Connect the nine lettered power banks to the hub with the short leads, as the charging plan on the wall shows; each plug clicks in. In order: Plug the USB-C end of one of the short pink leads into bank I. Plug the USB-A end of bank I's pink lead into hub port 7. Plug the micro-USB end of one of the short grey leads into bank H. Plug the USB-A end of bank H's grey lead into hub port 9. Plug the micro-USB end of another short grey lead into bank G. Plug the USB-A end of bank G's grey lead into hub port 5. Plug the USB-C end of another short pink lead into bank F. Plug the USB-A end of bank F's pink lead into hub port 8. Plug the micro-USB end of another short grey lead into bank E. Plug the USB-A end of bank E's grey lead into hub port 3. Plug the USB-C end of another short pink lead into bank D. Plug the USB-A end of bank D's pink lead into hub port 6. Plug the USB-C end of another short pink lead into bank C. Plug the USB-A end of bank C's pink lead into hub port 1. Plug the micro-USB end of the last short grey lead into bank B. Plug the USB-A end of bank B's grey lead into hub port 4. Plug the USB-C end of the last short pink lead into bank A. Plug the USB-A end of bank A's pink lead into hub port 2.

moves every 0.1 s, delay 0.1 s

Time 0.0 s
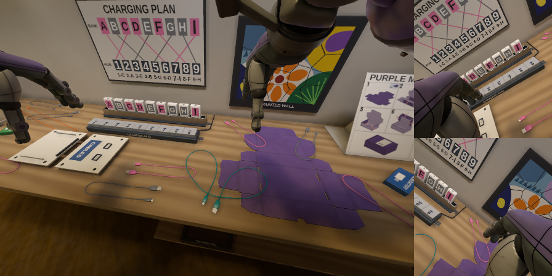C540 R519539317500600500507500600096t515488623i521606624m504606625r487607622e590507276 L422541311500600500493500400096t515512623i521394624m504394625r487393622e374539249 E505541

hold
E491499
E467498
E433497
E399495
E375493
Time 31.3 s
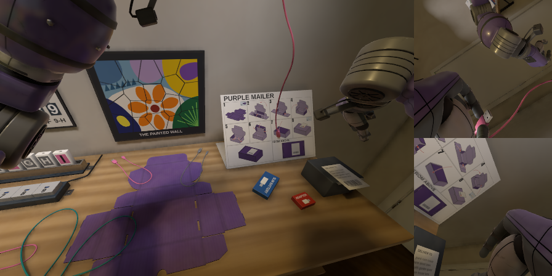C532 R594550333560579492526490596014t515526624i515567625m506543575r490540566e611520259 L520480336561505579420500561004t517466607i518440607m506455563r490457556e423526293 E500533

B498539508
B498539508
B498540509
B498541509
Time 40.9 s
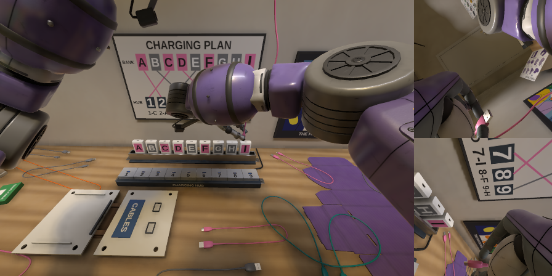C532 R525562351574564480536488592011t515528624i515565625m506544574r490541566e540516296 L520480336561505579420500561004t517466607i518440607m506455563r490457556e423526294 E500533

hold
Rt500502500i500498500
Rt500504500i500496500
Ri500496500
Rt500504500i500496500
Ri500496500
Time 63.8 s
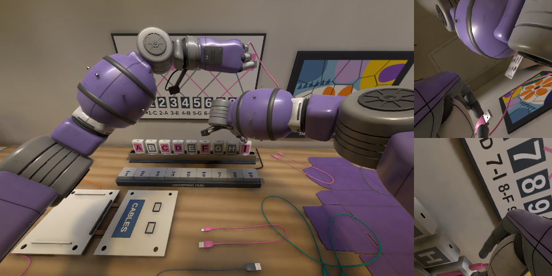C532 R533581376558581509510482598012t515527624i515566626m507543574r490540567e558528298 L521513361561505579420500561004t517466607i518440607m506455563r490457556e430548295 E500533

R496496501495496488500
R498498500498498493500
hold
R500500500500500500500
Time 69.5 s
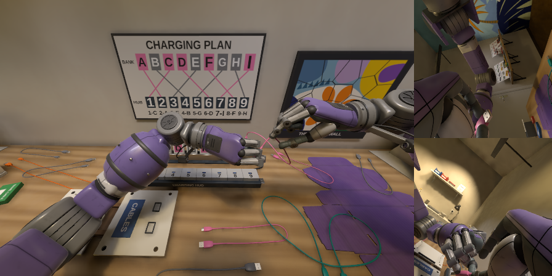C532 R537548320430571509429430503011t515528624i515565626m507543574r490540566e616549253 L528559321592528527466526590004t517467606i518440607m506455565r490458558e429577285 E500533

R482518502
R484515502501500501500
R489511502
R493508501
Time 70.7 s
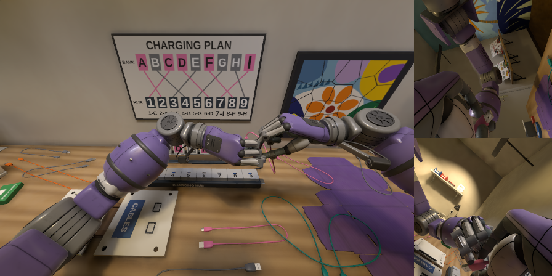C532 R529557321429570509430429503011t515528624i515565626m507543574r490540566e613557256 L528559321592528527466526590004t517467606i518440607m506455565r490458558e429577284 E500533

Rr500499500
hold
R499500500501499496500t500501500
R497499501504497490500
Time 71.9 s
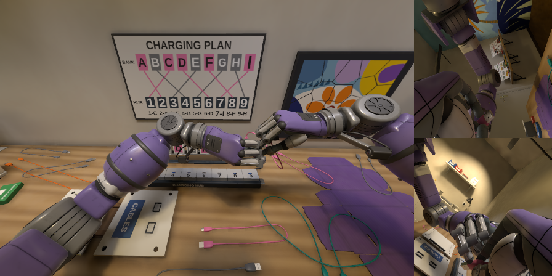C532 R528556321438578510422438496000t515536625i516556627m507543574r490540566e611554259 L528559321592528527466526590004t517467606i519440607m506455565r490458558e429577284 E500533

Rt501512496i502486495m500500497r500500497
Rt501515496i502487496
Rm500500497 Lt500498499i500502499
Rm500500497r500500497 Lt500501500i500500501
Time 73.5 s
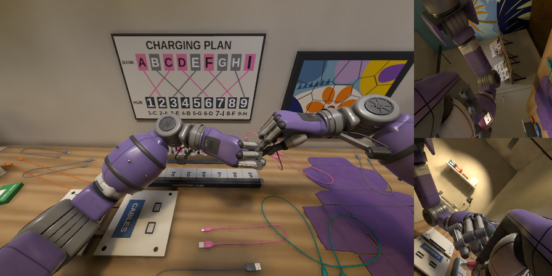C532 R528556321438578510422438496000t515535626i516553626m507544563r490543556e611554259 L527560320592528527466526590015t517474607i518432607m506457573r490460565e428577284 E500533

R503498499 L466499489499500501500
R509496499 L456494489497498503500e463497485
R513493501500502499500 L449490491494495507500e455488484
R514492503500507497500 L443490494490492512500e451478482
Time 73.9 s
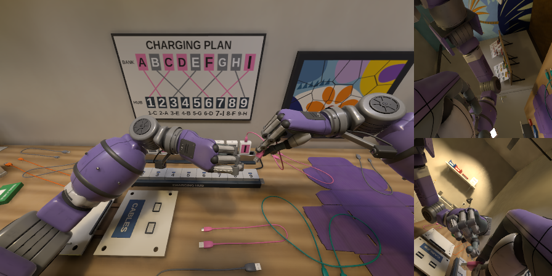C532 R530555321438578510422438496000t515535626i516553626m507544563r490543556e612554259 L515560316591530527464527589015t517474607i518432607m506457574r490460565e417578278 E500533

R507495505499513493500 L440489497486489516500e451471481
R496501508499519490500 L440491499484488518500e455467480
R487505511499524488500 L438491500484487519500e459465479
R483505511499526488500 L438491501484487518500e466466479
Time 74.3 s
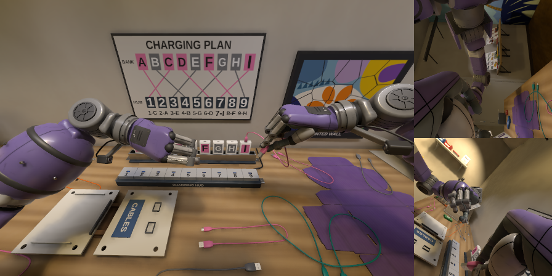C532 R533554324447583519417445511000t515535626i516553626m507544563r490543556e615549255 L490556315578553533446533577015t517474607i518432607m506457574r490460565e397567270 E500533

R483506511499527488500 L439492500484487519500e471468479
R482506511500527488500 L440492501484487519500e477469482
R481506512500527487500 L439492501484486519500
R481506513500527487500 L438492502484486519500
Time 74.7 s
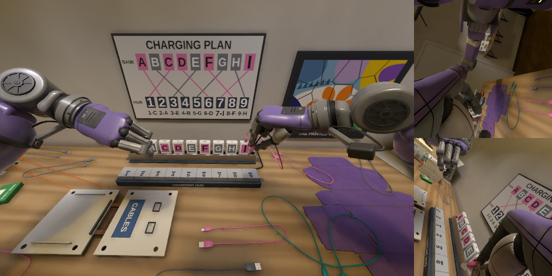C532 R526557330476591534420462546000t515535626i516553626m507544563r490543556e614543257 L460553314552580530422530555015t517474607i518432607m506457574r490460565e385554262 E500533

R482505514500527488500 L440493502484487519500
R482505515500527488500 L440493502484487519500
R482506515499527487500e457491547 L440493502484487519500e498480500
R481507515499528486500e450488547 L440494503484487520500e501480504
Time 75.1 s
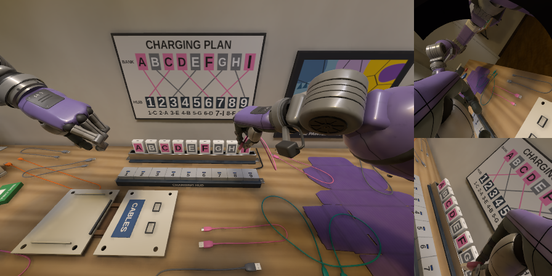C532 R520560335505593536437475573000t515535626i516553626m507544563r490543556e604541273 L434551314524596517407518533015t517474607i518432607m506457574r490460566e381545258 E500533

R481507515499528487500 L448495502486489517500
R481508515499527487500 L462497502490491513500
R482508515499527486500 L476498502494495509500e502490504
R482508514499527486500e437488526 L490500501497498505500
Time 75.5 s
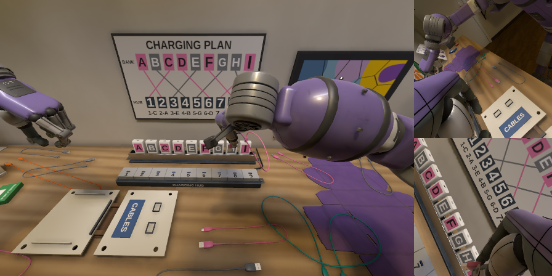C532 R514563341534590527465485593000t515535626i516553626m507544563r490543556e583537290 L414549314502600501401502516015t517474607i518432607m506457574r490460566e381539259 E500533

R483509514499526487500e439484519 L498500500
R484512513499524487500e441481513
R488516510500518490500e455481506
R493523505500511494500e473490502
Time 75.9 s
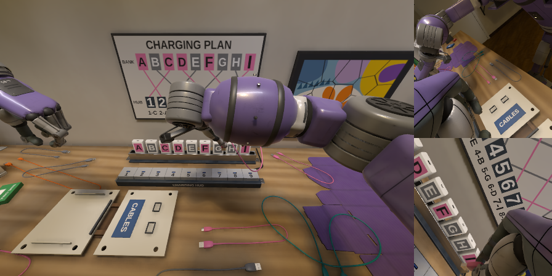C532 R509566346554584511494490599000t515535626i516553626m507544563r490543556e558531298 L413549314500600500401500515015t517474607i518432607m506457574r490460566e382537260 E500533

R497529502e485504502
R499533501e494514502
R500530500500500500500
R500521500
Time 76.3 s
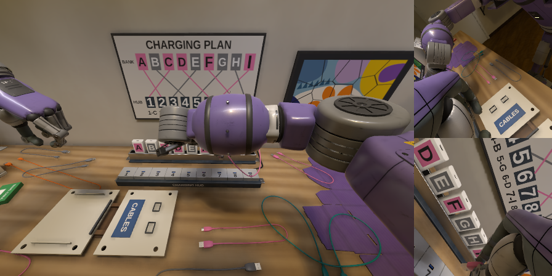C532 R507579347559580506504490599000t515535626i516553626m507544563r490543556e550531299 L413549314500600500401500515015t517474607i518432607m506457574r490460566e382537260 E500533

R500515499
hold
hold
hold
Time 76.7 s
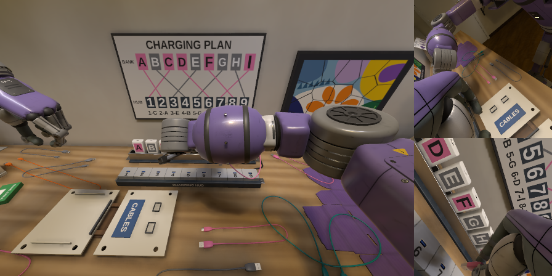C532 R507584347559580506504490599000t515535626i516553626m507544563r490543556e550535299 L413549314500600500401500515015t517474607i518432607m506457574r490460566e382537260 E500533

R500503501500501501500
R500508502499502502500
R501514502497503504500
R501517502496504505500
R501516502497503504500
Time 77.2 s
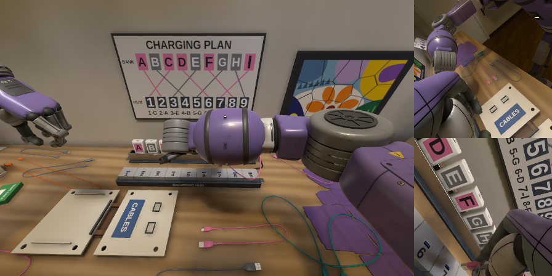C532 R507586347558582504506491599000t515535626i516553626m507544563r490543556e550537299 L413549314500600500401500515015t517474607i518432607m506457574r490460566e382537260 E500533

R500513502498502503500
R500508501t502514496m500501500
R500505500
R500502500
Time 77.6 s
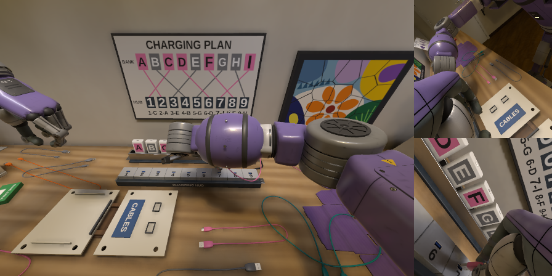C532 R507592348553585498510496599000t515535626i516553626m507544563r490543556e550540299 L413549314500600500401500515015t517474607i518432607m506457574r490460566e382537260 E500533

hold
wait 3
R501500499
hold
R501501500
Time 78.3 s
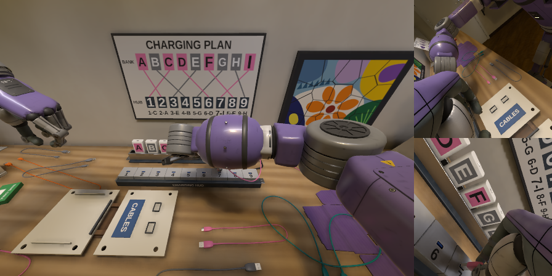C532 R507593348553585498510496599000t515535626i516553626m507545563r490543556e550541299 L413549314500600500401500515015t517474607i518432607m506457574r490460566e382537260 E500533

R500502500
R500503500
hold
R500502500
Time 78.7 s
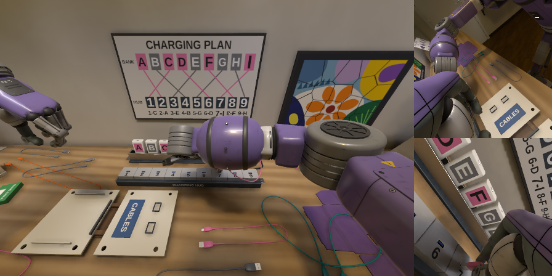C532 R508593348553585498510496599000t515535626i516553626m507545563r490543556e550541299 L413549314500600500401500515015t517474607i518432607m506457574r490460566e382537260 E500533

hold
R500501500
hold
hold
R501503500500500507500
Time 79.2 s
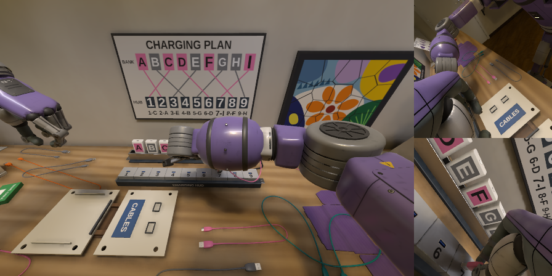C532 R508594348553585498510496599000t515535626i516553626m507545563r490543556e550541299 L413549314500600500401500515015t517474607i518432607m506457574r490460566e382537260 E500533

R502506500500500512500e518502498
R503505500500501510500
Rt503513496
hold
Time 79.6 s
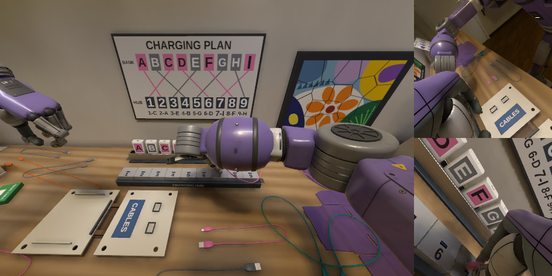C532 R508596348544590498511497599000t515535626i516553626m507545563r490543556e555542298 L413549314500600500401500515015t517474607i518432607m506457574r490460566e382537260 E500533

hold
hold
R500501500501500500500
R500502500502501500500t503521492i504480491m500500501r500500501
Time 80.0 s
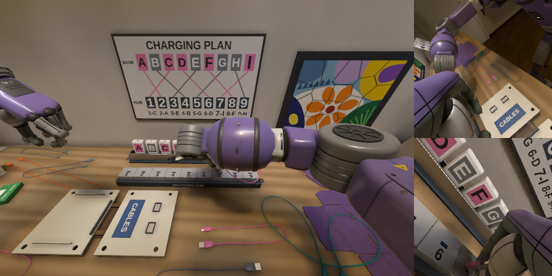C532 R508596348543590498511497599000t515535625i516553626m507545563r490543556e555542298 L413549314500600500401500515015t517474607i518432607m506457574r490460566e382537260 E500533

R500504499504504500500t504531486i506470484
R500507499505507500500t505534484i507467482
R499508498506509499500
R500510498506510499500t507532485i507468482m500500499
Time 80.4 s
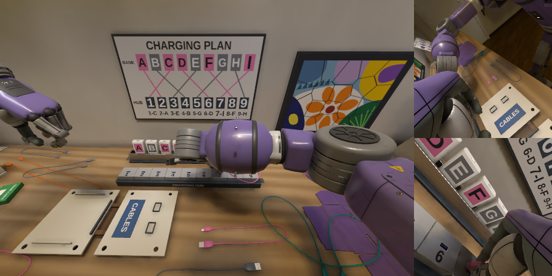C532 R508597348543590500515493599000t514536625i516552626m507545563r490543556e554543299 L413549314500600500401500515015t517474607i518432607m506457574r490460566e382537260 E500533

R500511498505510499500t508531486i507467482r500500499
R500513498504510499500t507532485
R500514498504510499500
R501514498504509499500
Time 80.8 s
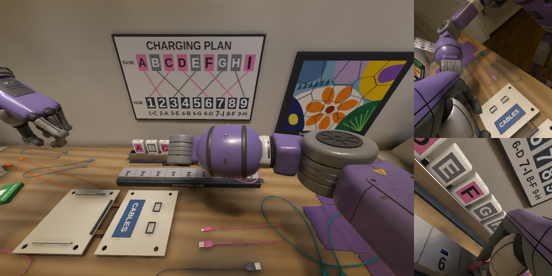C532 R507597348544590502530483594000t511538624i516553626m507545563r490543556e550546299 L413549314500600500401500515015t517474607i518432607m506457574r490460566e382537260 E500533

R502515498503508499500
R502515498502508499500
R502515498500506499500
R503514498499502499500
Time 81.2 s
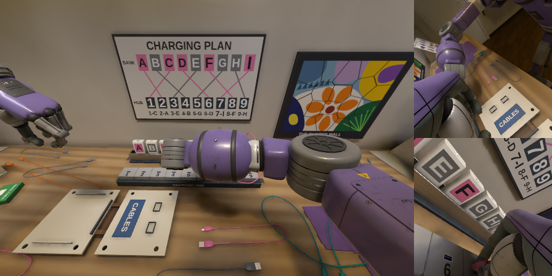C532 R507598348545589503541476588000t507541623i516554626m507545563r490543555e545548299 L413549314500600500401500515015t517474607i518432607m506457574r490460566e382537260 E500533

R503508499496492500500t512528487
R503503499493484502500e522492501
R503503500493486502500
hold
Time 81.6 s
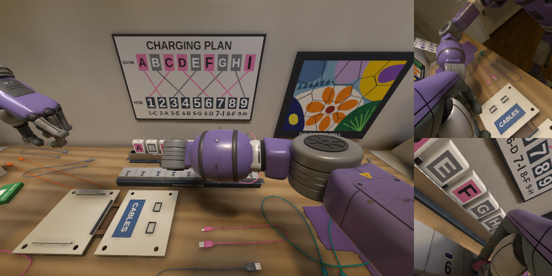C532 R507598347546589504536478590000t507541623i516554626m507545563r490543555e548547299 L413549314500600500401500515015t517474607i518432607m506457574r490460566e382537260 E500533

hold
hold
R501501500498497500500t509526488i506468484
R501499499496494500500t509522491i505473487
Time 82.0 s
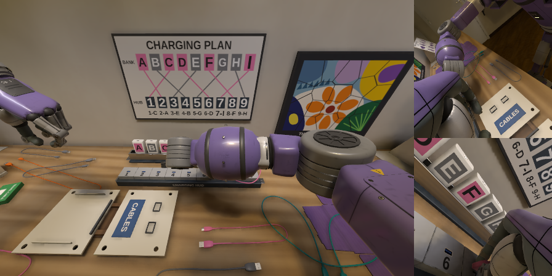C532 R507598347544590504528482594000t508540623i516554626m507545563r490543555e550545299 L413549314500600500401500515015t517474607i518432607m506457574r490460566e382537260 E500533

R501499499497495501500t508515495i503480492m500499503r500499502
R500499500t506503499i500496498m500498507r500499505
Rt505494501i499505499m500499507r500498509
R499500500t504493501i497507499m500499508r500498509
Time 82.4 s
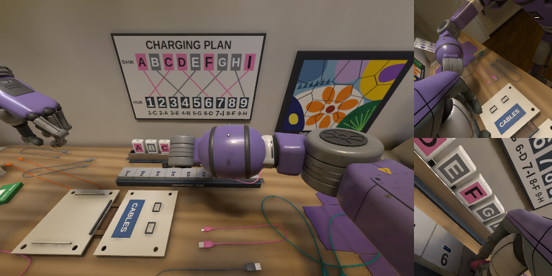C532 R507597347543590504523485596000t511539624i519555627m507544565r490542557e552544299 L413549314500600500401500515015t517474607i518432607m506457574r490460566e382537260 E500533

Rt504493501i498506498m499501508r500498508
Rt502496500m499500506r500499506
Rt500499500i499500500m499501505r500500504
Rt500497500i500503501
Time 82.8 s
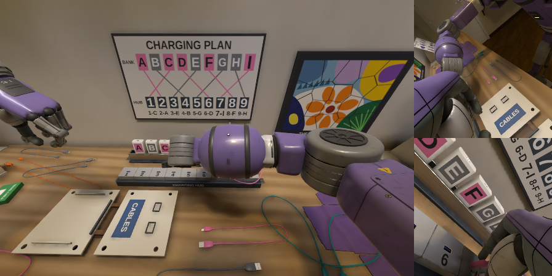C532 R507597347543590504523485596005t515532625i516561625m506543574r490540566e552544299 L413549314500600500401500515015t517474607i518432607m506457574r490460566e382537260 E500533

R500500501t500495500i500504501m500501502
R499497501499499499500t500496500r500501500
R496494501498497496500r500500499
R495492501497494492500
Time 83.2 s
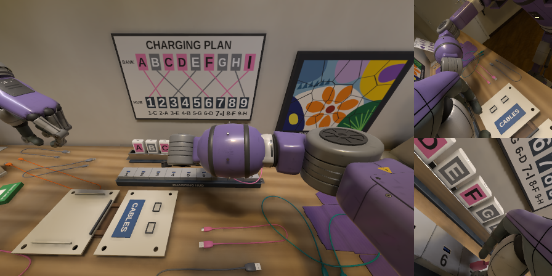C532 R506596347544590503522485596012t515528624i516565626m506544577r490540569e551544299 L413549314500600500401500515015t517474607i518432607m506457574r490460566e382537260 E500533

R494491501496491488500m500500498r500500498
R493491500496490487500r500500498
R494493500497491489500
R496495501497493492500m500499498
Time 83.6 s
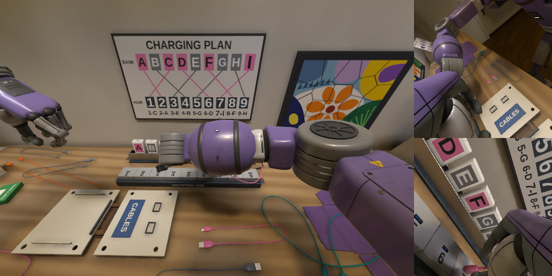C532 R504593347557582505508488599013t515528624i516565626m506545576r490540567e547541299 L413549314500600500401500515015t517474607i518432607m506457574r490460566e382537260 E500533

R499497501
hold
hold
R498491499 L495502509500497500500t501499499
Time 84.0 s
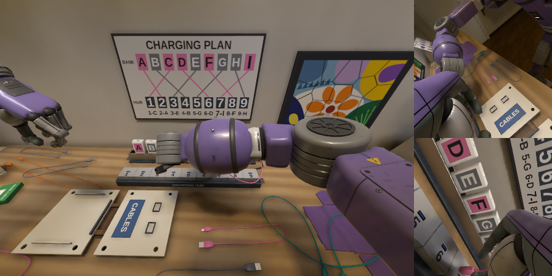C532 R504591347561579506503490599012t515528624i516565626m506544574r490540566e545540299 L413549314500600500401500515015t517474607i518432607m506457574r490460566e382537260 E500533

R496480499e497486500 L489505520500494500500t501496498i500503499m500500499r500500499e504495507
R496462500 L481509535500489500500t501499499i499500500m500500501r500500501e509490513
R498448501500500499500 L475511545500485500500t500497499i500503499m500500499r500500499e516491523
R500440500e500454495 L472511550501483500500t500495499i501505499m500500497r500500497e523492531
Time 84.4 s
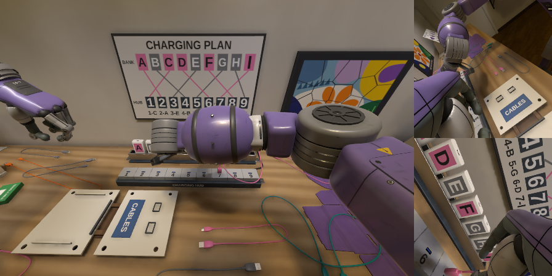C532 R503580347561579506503490599012t515528624i516565626m506544574r490540566e544534299 L407552324500600499400500504012t518472605i517433607m506457574r490460566e384535263 E500533

R504442499t500499500i500502500e501446491 L473512550501483500500t500493499i501506498e529485533
R516452497500501500500e511448488 L478509540501486501500t500502501i500499501m500500502r500500502e531482530
R532466495500503501500e526464489 L484506527501490502500m500500502
R547480493500504501500i499501500e539474488 L493503514m500500502
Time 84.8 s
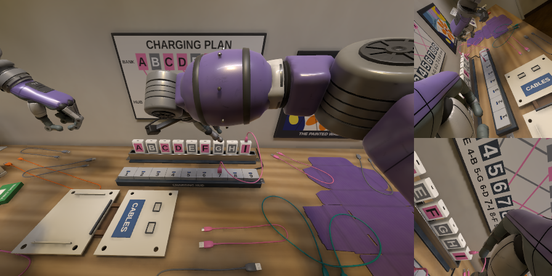C532 R506560347562578506503489599013t515527624i516567626m506544574r490540566e547514296 L398555341502600499401501485005t518467605i518438606m506457571r490460563e395529276 E500533

R557490491500505500500e547481486 Lt500502501m500500501
R561494490500505500500e551488484
R564495490500505500500e553495482
R562495490499505500500e552499479
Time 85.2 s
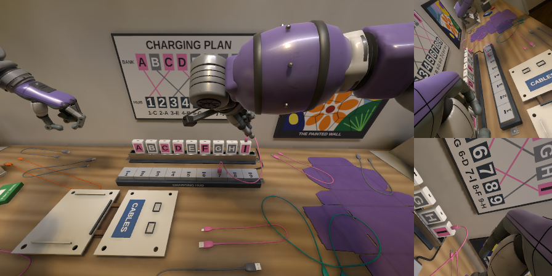C532 R530554343561579503510489599014t515527624i515567626m506544574r490540566e565506291 L396556344500600500402500481012t517472606i518434607m506457574r490460566e399527280 E500533

R563495490499505500500e550501476
R563494490500505500500e549502472
R561495490500505500500e546507471
R561495490500505500500e544513470
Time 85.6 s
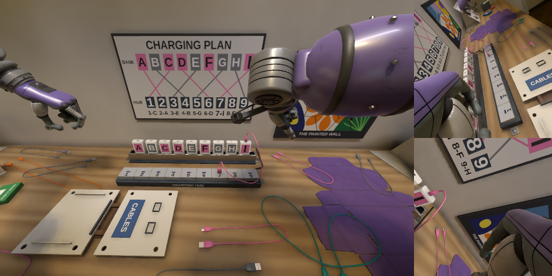C532 R556552338561579498517489598014t515527624i515567626m506544574r490540566e586506281 L396556344500600500402500481012t518472607i518434607m506457574r490460566e399527280 E500533

R562495490500505500500e541513467
R562495490500505500500e537512465
R558495491500505500500e532513466
R547496492500504500500e523511473
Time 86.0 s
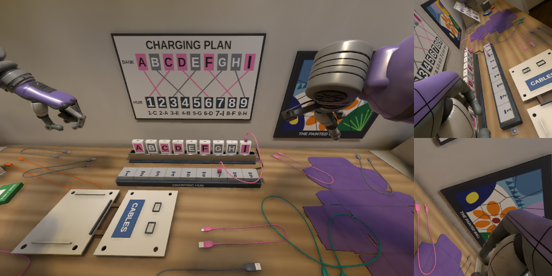C532 R581550334560580494523489597014t515527624i515567626m506544574r490540566e603511267 L396556344500600500402500481012t518472607i518434607m506457574r490460566e399527280 E500533

R533497495
R517498497
R506499499500501500500
hold
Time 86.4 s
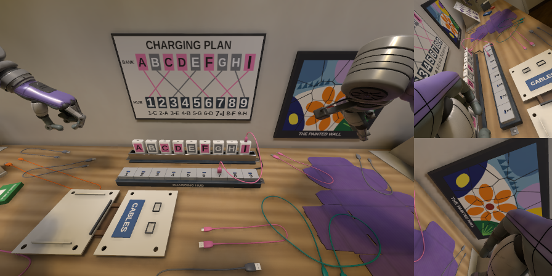C532 R593549332560580493526489596014t515527624i515567626m506544574r490540566e611515258 L396556344500600500402500481012t518472607i518434607m506457574r490460566e399527280 E500533

hold
hold
B500498499
B500494498
L500500500 B501490497
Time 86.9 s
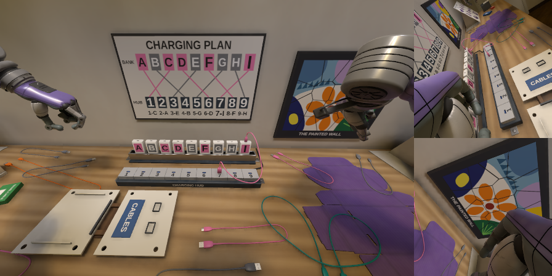C532 R593549332560580492526489596014t515527624i515567626m506544574r490540566e611515259 L396556344500600500402500481012t518472607i518434607m506457574r490460566e399527280 E500533

B501486496
B501482494
B501478493
B502475492
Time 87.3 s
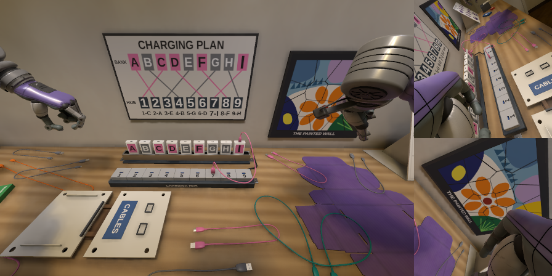C532 R593549332560580492526489596014t515527624i515567626m506544574r490540566e611515258 L396557344500600500402500481012t518472607i518434607m506457574r490460566e399527280 E500533

B502471491
B502469490
B502467489
B502465488
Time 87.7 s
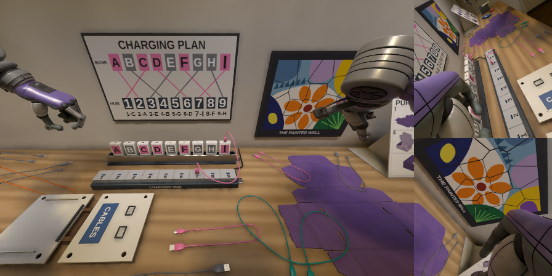C532 R593549332560580492526489596014t515527624i515567626m506544574r490540566e611515258 L396556344500600500402500481012t518472607i518434607m506457574r490460566e399527280 E500533

B503462487
B503460487
B503459487
B502459487
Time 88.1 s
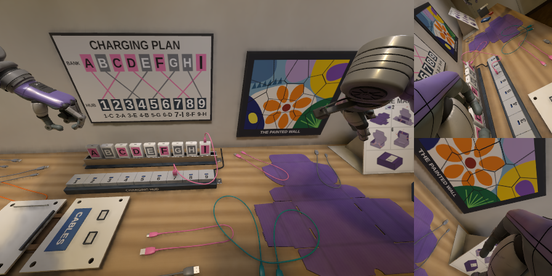C532 R593549332560580492526489596014t515527624i515567626m506544574r490540566e613515258 L396557344500600500402500481012t518472607i518434607m506457574r490460566e402527281 E500533

B502460486
B502461486
B503461487
B503461488
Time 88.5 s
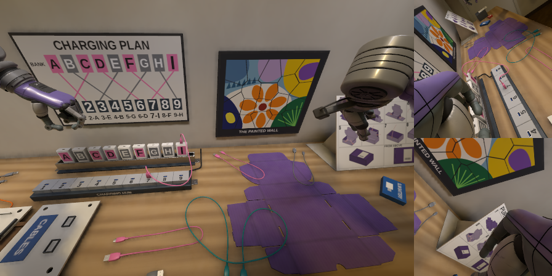C532 R593549332560580492526489596014t515527624i515567626m506544574r490540566e611515259 L396556344500600500402500481012t517472607i518434607m506457574r490460566e399527280 E500533

B502463488
B502465488
B502469490
B502471491
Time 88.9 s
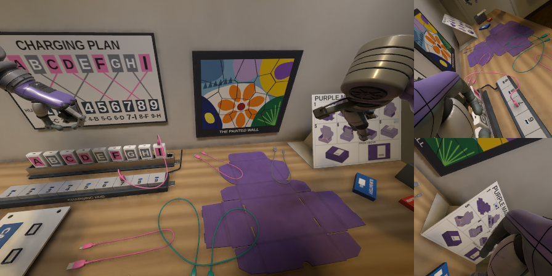C532 R593549332560580492526489596014t515527624i515567626m506544574r490540566e610515259 L395556344500600500402500481012t518472607i518434607m506457574r490460566e399527280 E500533

B502474491
R500500500 B502477492
B501481494
B501484495
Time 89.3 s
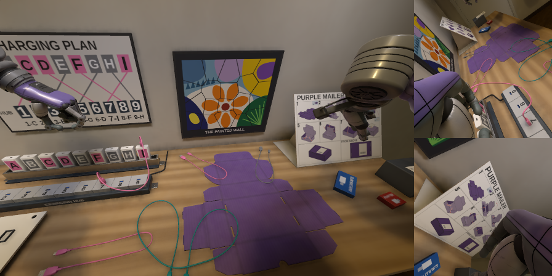C532 R593549332560580492526489596014t515527624i515567626m506544574r490540566e610515259 L395556344500600500402500481012t518472607i518434607m506457574r490460566e399527280 E500533

B501489496
B501493498
hold
B500497499
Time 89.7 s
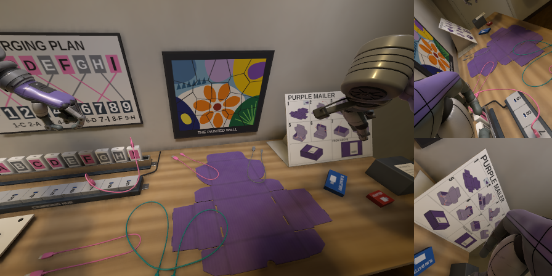C532 R593549332560580492526489596014t515527624i515567626m506544574r490540566e611515259 L395556344500600500402500481012t518472607i518434607m506457574r490460566e399527280 E500533

B501495498
B502490496
B504485495
B505481494
